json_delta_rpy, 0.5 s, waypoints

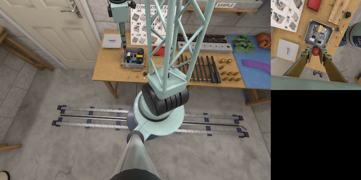R 482 -179 1045, 0 0 -100, -81 59 0, 28. Base. Head -45 69. Camera 20 170 1557, 26 -26 -93, -71 -71 0

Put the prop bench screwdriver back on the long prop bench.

{"arm": {"position": {"x": 0.0, "y": 0.1, "z": 5.6}, "rotation": {"roll": -0.1, "pitch": 0.0, "yaw": 0.1}, "grip": 0.00}, "head": {"pan": 0.0, "tilt": -0.2}}
